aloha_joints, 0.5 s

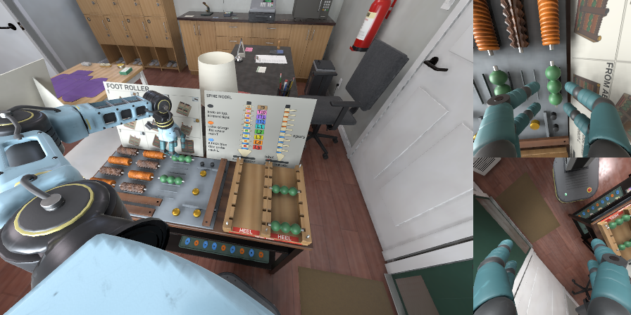R joints 122 84 -91 132 113 -110 -29, 316 -300 315, 0 0 -100, 16 99 0, 112, tips 19 -66 131, 19 66 131, -19 66 131, -19 -66 131. L joints 80 91 -95 93 -91 74 21, 392 531 89, 2 1 -100, 95 32 2, 36, tips 19 26 131, 19 -26 131, -19 -26 131, -19 26 131. Torso joints 665. Base. Head 33 49. Camera 117 44 603, 55 36 -75, 55 -84 0
[1.395, 1.594, -1.651, 1.632, -1.596, 1.294, 0.369, 0.32, 0.019, 0.026, 0.131, 0.019, -0.026, 0.131, -0.019, -0.026, 0.131, -0.019, 0.026, 0.131, 2.124, 1.471, -1.597, 2.297, 1.976, -1.914, -0.514, 1.00, 0.019, -0.066, 0.131, 0.019, 0.066, 0.131, -0.019, 0.066, 0.131, -0.019, -0.066, 0.131, 0.665, 0.000, 0.000, 0.000, 0.579, 0.850]

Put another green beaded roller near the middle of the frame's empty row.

[1.384, 1.575, -1.657, 1.596, -1.576, 1.295, 0.348, 0.32, 0.019, 0.026, 0.131, 0.019, -0.026, 0.131, -0.019, -0.026, 0.131, -0.019, 0.026, 0.131, 2.124, 1.471, -1.597, 2.298, 1.976, -1.914, -0.514, 1.00, 0.019, -0.066, 0.131, 0.019, 0.066, 0.131, -0.019, 0.066, 0.131, -0.019, -0.066, 0.131, 0.665, 0.000, 0.000, 0.000, 0.579, 0.850]
